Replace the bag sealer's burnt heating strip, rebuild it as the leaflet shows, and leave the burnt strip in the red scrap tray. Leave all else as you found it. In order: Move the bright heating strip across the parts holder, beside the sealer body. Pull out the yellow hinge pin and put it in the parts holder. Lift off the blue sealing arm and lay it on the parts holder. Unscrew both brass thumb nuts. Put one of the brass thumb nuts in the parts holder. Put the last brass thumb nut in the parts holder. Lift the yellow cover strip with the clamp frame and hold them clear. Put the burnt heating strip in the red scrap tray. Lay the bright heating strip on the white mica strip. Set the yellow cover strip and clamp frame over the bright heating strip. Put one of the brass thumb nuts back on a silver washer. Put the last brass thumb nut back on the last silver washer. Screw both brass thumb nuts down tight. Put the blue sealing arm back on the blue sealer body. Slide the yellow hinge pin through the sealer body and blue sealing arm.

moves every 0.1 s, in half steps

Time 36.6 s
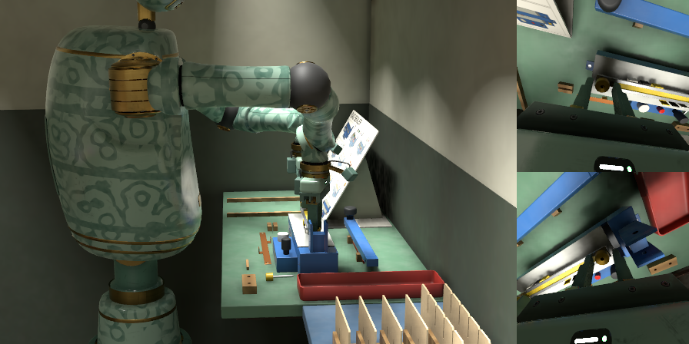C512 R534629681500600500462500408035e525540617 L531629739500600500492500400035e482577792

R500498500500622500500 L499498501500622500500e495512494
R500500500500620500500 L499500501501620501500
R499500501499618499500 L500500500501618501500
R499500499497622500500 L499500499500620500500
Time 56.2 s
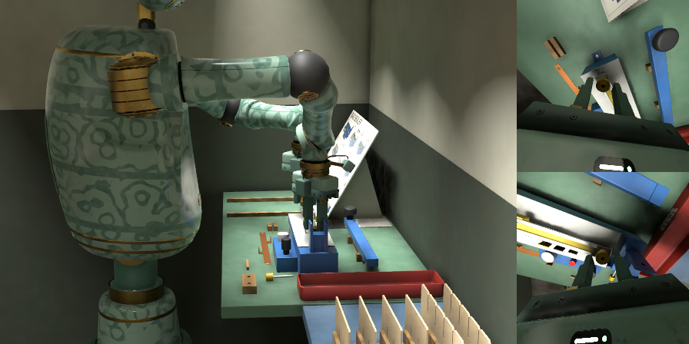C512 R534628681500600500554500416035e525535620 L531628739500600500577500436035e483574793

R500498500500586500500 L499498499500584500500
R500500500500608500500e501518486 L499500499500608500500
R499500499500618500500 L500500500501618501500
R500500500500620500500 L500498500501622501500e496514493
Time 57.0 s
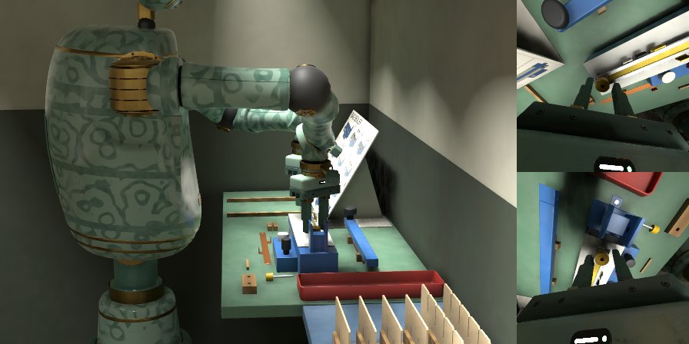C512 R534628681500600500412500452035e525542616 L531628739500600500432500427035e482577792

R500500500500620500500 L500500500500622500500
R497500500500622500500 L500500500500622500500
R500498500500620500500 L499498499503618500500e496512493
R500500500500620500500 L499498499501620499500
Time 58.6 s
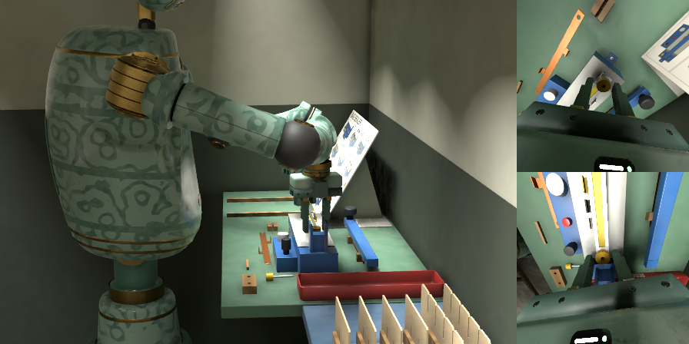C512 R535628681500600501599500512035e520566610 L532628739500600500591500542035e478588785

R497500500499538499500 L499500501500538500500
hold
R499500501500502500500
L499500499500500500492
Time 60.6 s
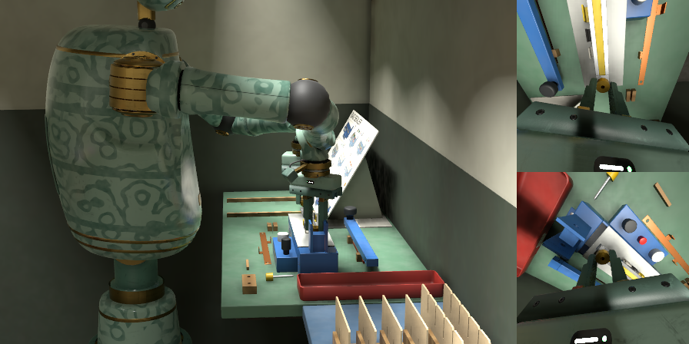C512 R535628681501600501411500545024e525548614 L532628739500600500401500516022e481580791

R496496496500380500500 L497496500500380500500
R496496496500380500500 L497496500500380500500
R497496494500380500500 L497496500501380499500
R497496494500378500500 L497496500501378499500
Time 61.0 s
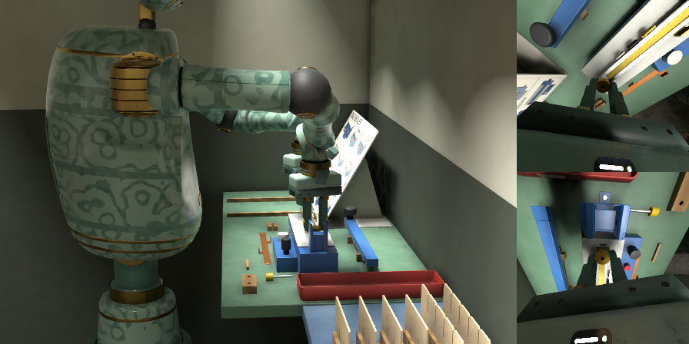C512 R535628681500600501409501458024e525542616 L532628739500600501426500433022e482577792

R499496496499380499500 L496496498500380497500e501492504
R499496496499380499500 L496496498499378499500
R499496496499382499500 L496496498499380499500
R500496497500380500500 L497496500500378500500
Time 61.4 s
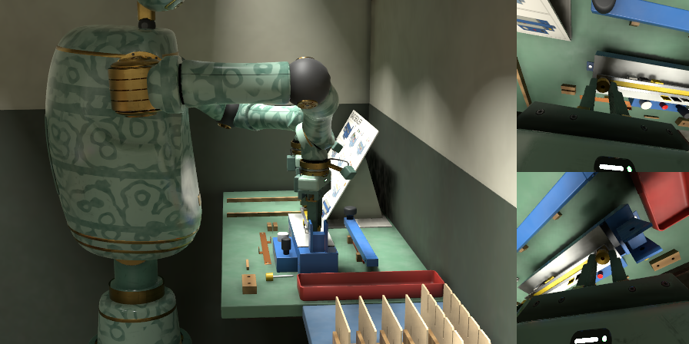C512 R534628681500600501476501403024e525538618 L532628739501600500508500400022e482575793

R500498497500380500500 L497498497500380500500
R499498499500384500500 L497498497500386500500e503494503
R499498499499404499500 L496498498499406499500
R500496500500430500500 L497498497497430500500
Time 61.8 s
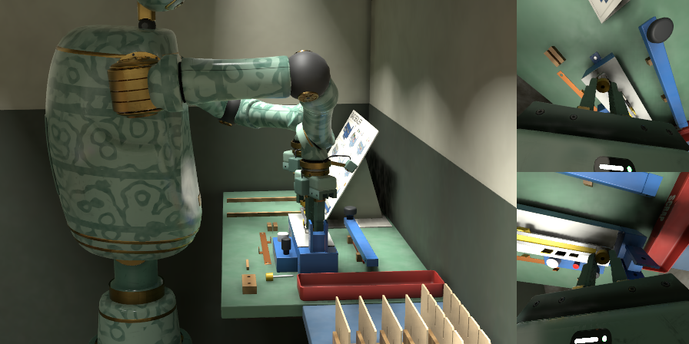C512 R534628681500600500551500414024e525535620 L532628739500600500575500434022e483573793

R500494500500462500500 L497494497499462501500
R499492499 L497492497
L499494499500498500500
hold
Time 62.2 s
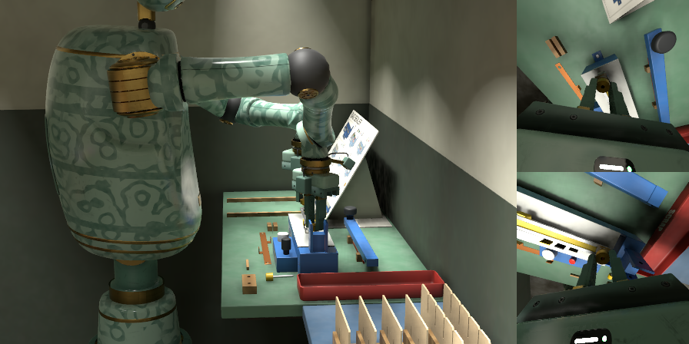C512 R534627681500600500559500420024e525534620 L531627739500600500582500442022e484572794

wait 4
R497498500
hold
hold
hold
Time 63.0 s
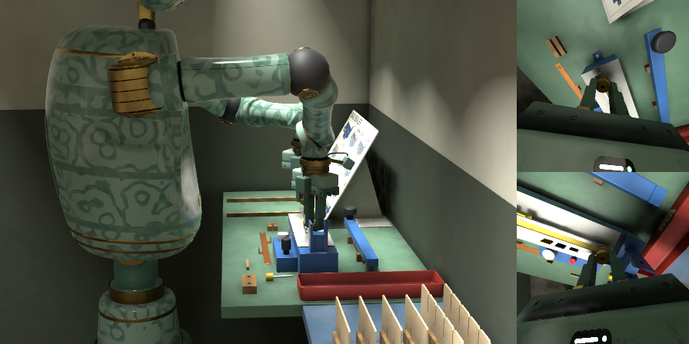C512 R534627681500600500559500419024e525534620 L531627739500600500582500442022e484572794

R495484497500506500500 L499484501500508500500
R485472492500518500500 L497474505500522500500
R465478485500548500500 L498480515500550500500
R446492479500576500500 L499494523500576500500
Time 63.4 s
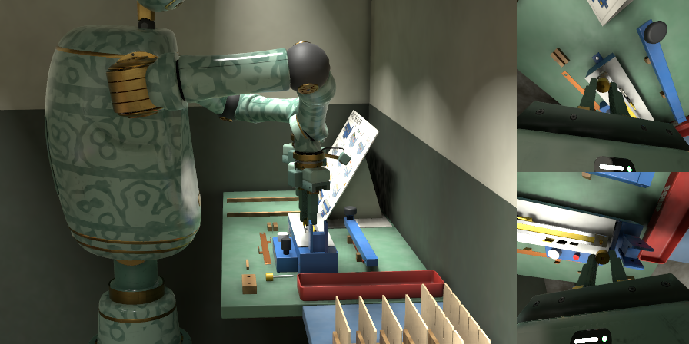C512 R529623679500600500537500407024e525531617 L531624741500600500563500423022e483570795

R440500466500590500500e501510459 L500500530500590500500e481508509
R442506453500598500500 L500502533501598501500e478510509
R451514436500600500500 L498502531501602501500
R460522420499602501500 L497502530501602501500
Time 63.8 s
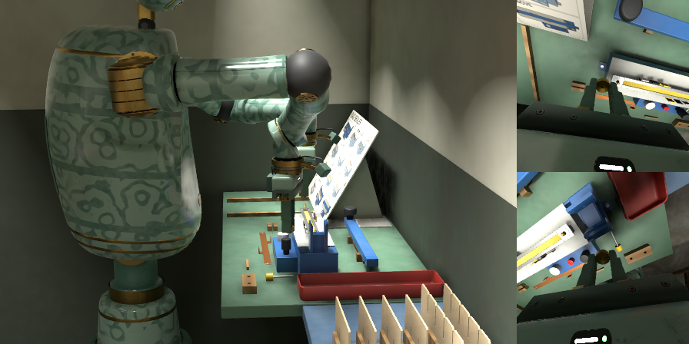C512 R518625667501600501467501406024e525533607 L531624748500600500495500400022e479572797

R467530406499602501500 L495502531500602500500
R473536401499602501500 L498502531501602499500
R479548417500600500500 L497508530501600499500
R485564438500598500500 L498520528501600501500e480518502
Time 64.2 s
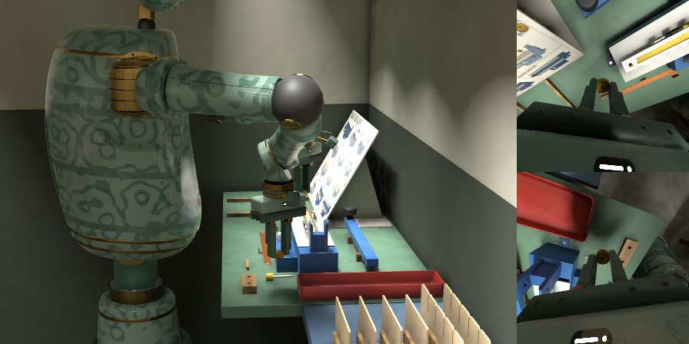C512 R513634648500600501411500455024e520543587 L531626755500600500428500431022e474572800

R491574465499588501500 L500554521501598501500
R496574490497570500500 L501584513500592500500
R499558499499542499500 L498592507500578500500
R499536501501516499500 L497584503501558499500
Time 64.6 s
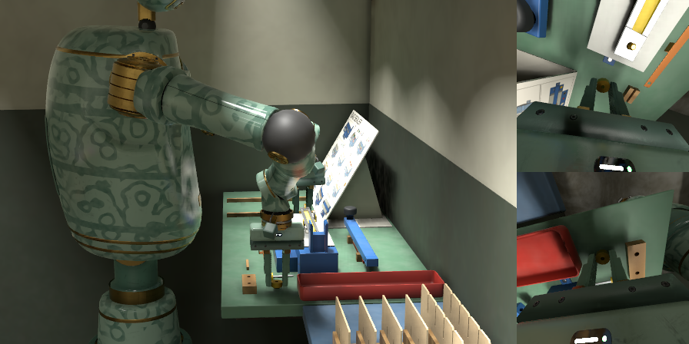C512 R512648646500600500400500496024e516557583 L531643757499600500401499486022e471580796

R500516500 L499562499501534499500
R500504500500500500510 L499538499501514499500
L499518499
hold
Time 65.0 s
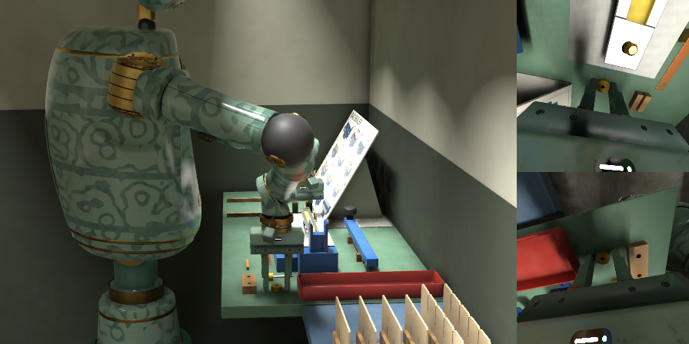C512 R512650646500600500400500497034e515559583 L531650757500600501400500496022e470584794

hold
L500502500499500501512
hold
hold
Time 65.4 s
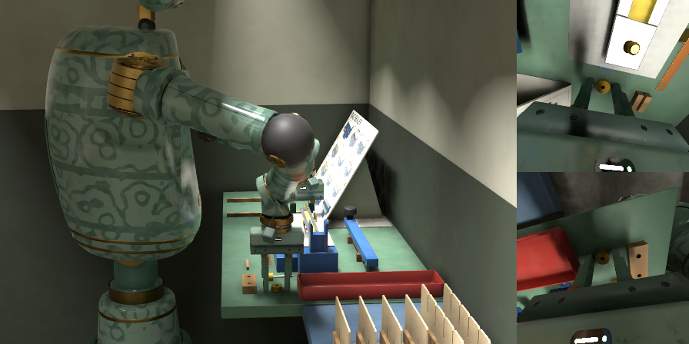C512 R512650646500600500400500497034e515559583 L531650757499600500400499497034e470584794

hold
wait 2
L500494500
L500478500
L500458500
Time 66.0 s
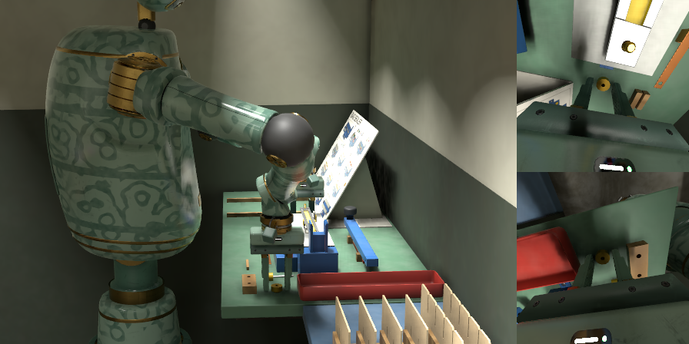C512 R512650646500600500400500497034e515559583 L531647757500600500400500496034e470584794

L499430499
L499408496500500500497
L504400483
L505404463500500500493
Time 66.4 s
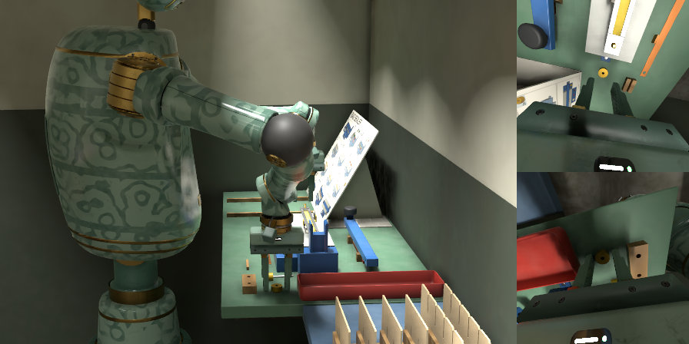C512 R512650646500600500400500497034e515559583 L531628755501600500400501497024e473576798

L509436430
L514470399499500501493
L518494385e570524434
L518500385e566524427
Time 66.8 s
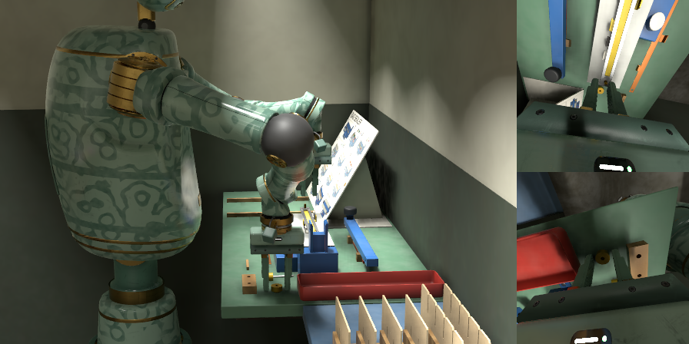C512 R512650646500600500400500497034e515559583 L534622734500600500400500497017e485576790

L513502392e561518427
L511502404e550512433
L509502430e535510450
L507502454
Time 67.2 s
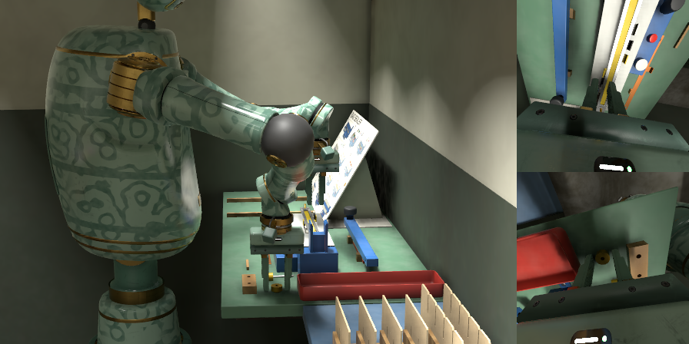C512 R512650646500600500400500497034e515559583 L537623716500600500400500497017e496579776

L503500479
hold
hold
L497500500
hold
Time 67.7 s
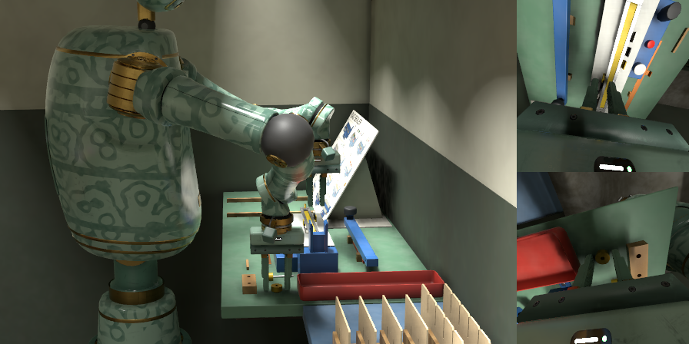C512 R512650646500600500400500497034e515559583 L537623714500600500400500497017e497579774

L500500500
hold
hold
hold
R499480501 L499518501500500500497
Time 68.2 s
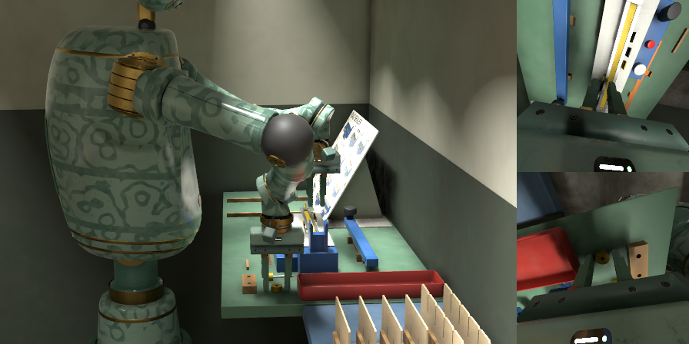C512 R512649646500600500400500497034e515559583 L537623714500600500400500497017e497579774

R500458503500500500492 L498536504
R504430510 L497540503
R505412517500500500490 L499530501
R507406523 L500516500
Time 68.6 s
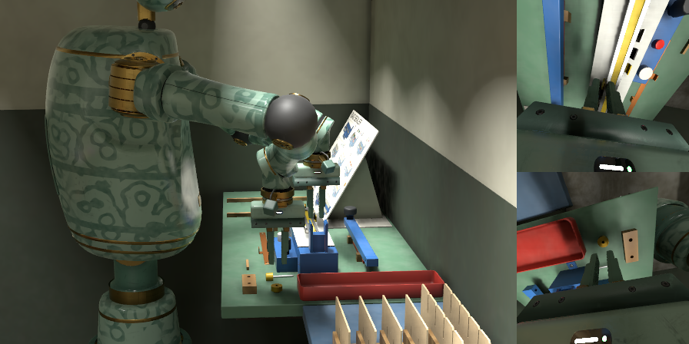C512 R513634648500600501400500497016e517551582 L537631715500600500400500497014e495584773

R509414525
R507432520
R505456514
R501478507
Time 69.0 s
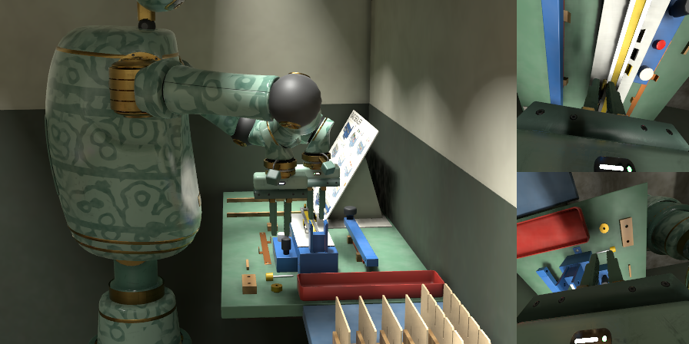C512 R514621652500600501400500497016e518542584 L537631715500600500400500497014e494584773

hold
hold
R500500500 L500500500500500500486
hold
hold
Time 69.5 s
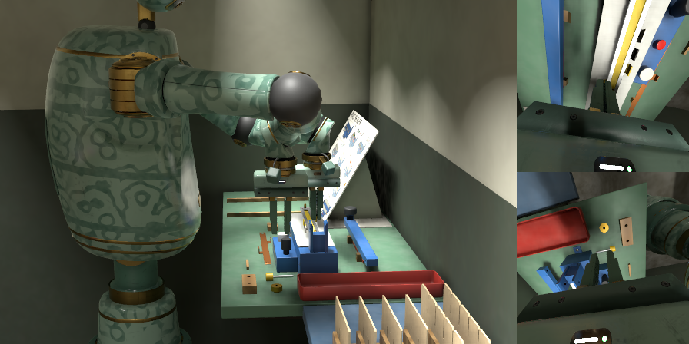C512 R514621652500600500400500497016e518542584 L537631715500600500400500497001e494584773

hold
hold
hold
L497490500
L497482500
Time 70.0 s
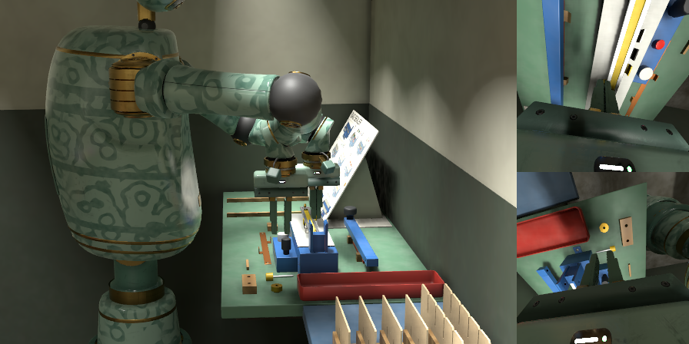C512 R514621652500600500400500497016e518542584 L537630715500600500400500497001e494584773

L500478500
L500478500
L500478500
L500480500
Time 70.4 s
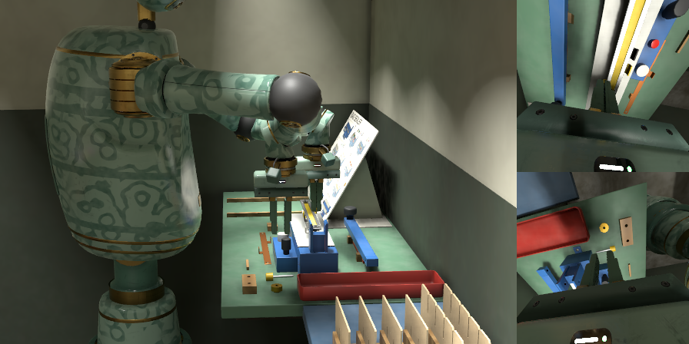C512 R514621652500600500400500497016e518542584 L537626715500600500400500497001e496581774

L503480506
R499500501 L506482513
R501498510 L512488522
R505496520 L514494528e492500510
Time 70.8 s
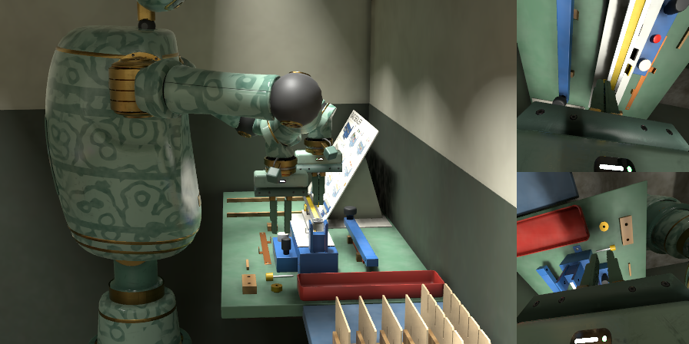C512 R514621654500600500400500497016e519542585 L539623718500600500400500497001e497578776

R510494532 L517498531
R510492542 L517498531
R513490553 L515498532
R518488562 L515498532
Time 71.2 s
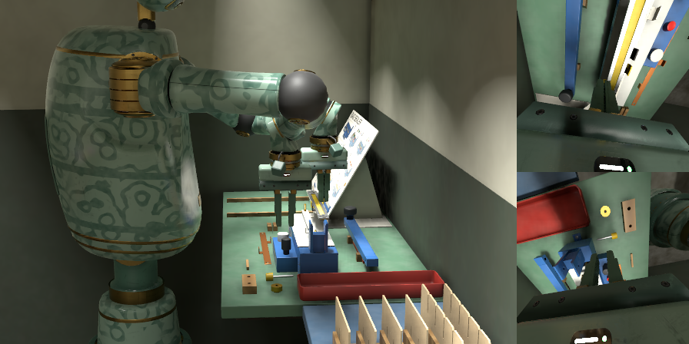C512 R517619663500600500400500497016e522542593 L543622725500600500400500497001e495578778

R519486566 L517498531
R519488569 L517498531
R520492570 L517496531
R519498569 L514498530
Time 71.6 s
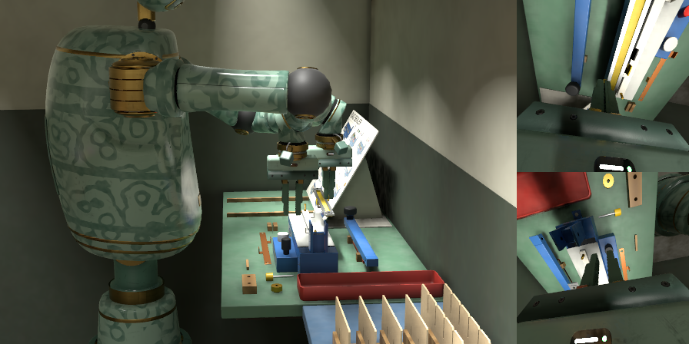C512 R522617678499600500400499497016e525542607 L546622731500600500400500497001e494577780

R522504569 L515498529
R522510566 L515498529
R521516562 L515496529
R520520555 L514498528
